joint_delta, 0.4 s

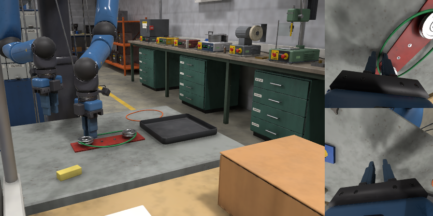R joints -11 -16 115 0 -99 -17, 333 -168 81, 0 0 -100, -47 88 0, 25. L joints -36 27 52 0 -79 -41, 483 -82 20, 0 0 -100, 97 22 0, 20. Torso joints 845. Base. Camera 1435 -430 391, -80 54 -27, 56 83 0

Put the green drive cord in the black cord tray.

L500501498500501497480 B500500500
